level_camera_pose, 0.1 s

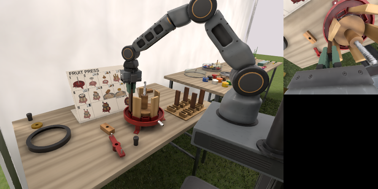R -47 294 765, 0 100 0, 92 0 40, 11. Base. Camera 500, 1 38 92, 100 -3 0
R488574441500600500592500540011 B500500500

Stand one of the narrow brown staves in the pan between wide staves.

R488575441500600500592500540006
